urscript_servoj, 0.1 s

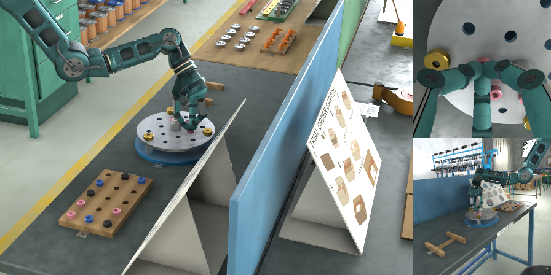R joints 9 23 80 -34 -80 -123, 535 -130 76, 2 -1 -100, -40 91 -2, 0, tips 0 -8 153, 7 4 153, -6 4 153. Torso joints 795. Base. Camera -132 -1537 940, 39 77 -50, 89 -45 1
servoj([0.1489, 0.4022, 1.3964, -0.5891, -1.3885, -2.1451])
rq_move(255)
set_thumb([0.000, -0.008, 0.153])
set_index([0.007, 0.004, 0.153])
set_middle([-0.006, 0.004, 0.153])
set_torso([0.795])
set_base([0.000, 0.000, 0.0000])

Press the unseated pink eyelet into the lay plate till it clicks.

servoj([0.1475, 0.3961, 1.3457, -0.5926, -1.3600, -2.1223])
set_thumb([0.000, -0.004, 0.151])
set_index([0.002, 0.000, 0.150])
set_middle([0.001, 0.000, 0.150])
set_torso([0.793])
set_base([0.000, 0.000, 0.0001])
